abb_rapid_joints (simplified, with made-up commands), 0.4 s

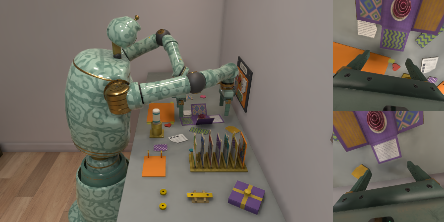R joints 113 4 -109 46 -100 99 -159, 662 -69 66, -1 1 -100, 19 98 1, 100. L joints 130 5 -114 105 131 -76 102, 430 -24 66, 0 0 -100, -17 -99 0, 100. Torso joints 193. Base. Camera 72 -1186 713, 21 86 -47, 97 -24 -1
T_ROB_R: MoveAbsJ [113.4,3.6,-109.4,46.1,-100.4,99.1,-159.4], v10, fine, tool0;
T_ROB_R: g_MoveTo 99.8;
T_ROB_L: MoveAbsJ [129.9,4.9,-113.5,105.2,131.5,-76.0,102.1], v10, fine, tool0;
T_ROB_L: g_MoveTo 100.3;
Set_torso [192.9];
Set_base [0.0,0.0,0.0];

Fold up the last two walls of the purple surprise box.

T_ROB_R: MoveAbsJ [110.0,2.1,-109.7,43.5,-100.8,96.2,-161.6], v80, fine, tool0;
T_ROB_L: MoveAbsJ [126.8,3.1,-116.2,105.0,126.6,-72.5,105.0], v100, fine, tool0;
Set_base [0.2,0.2,0.0];
